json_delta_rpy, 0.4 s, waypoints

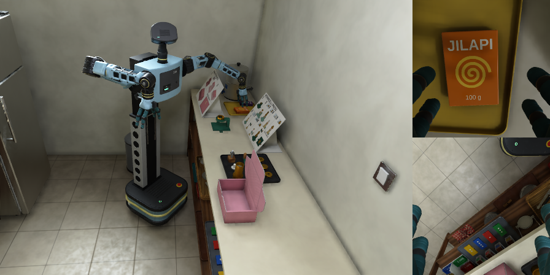R 284 -378 338, 0 0 -100, 0 100 0, 112, tips 19 -66 131, 19 66 131, -19 66 131, -19 -66 131. L 350 673 97, 12 13 -98, 72 -69 0, 88, tips 19 52 131, 19 -52 131, -19 -52 131, -19 52 131. Base. Camera 1214 -1349 1093, -43 73 -53, 83 55 9

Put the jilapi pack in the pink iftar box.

{"right": {"position": {"x": 0.0, "y": -0.5, "z": -0.2}}, "left": {"position": {"x": -12.0, "y": 9.8, "z": -50.6}, "rotation": {"roll": -0.7, "pitch": 0.1, "yaw": 2.9}, "thumb": {"thumb_x": 0.0, "thumb_y": 0.2, "thumb_z": 0.0}, "index": {"index_x": 0.0, "index_y": -0.2, "index_z": 0.0}, "middle": {"middle_x": 0.0, "middle_y": -0.2, "middle_z": 0.0}, "ring": {"ring_x": 0.0, "ring_y": 0.3, "ring_z": 0.0}}, "base": {"forward": 0.0, "left": 0.1, "turn_left": 0.0}}
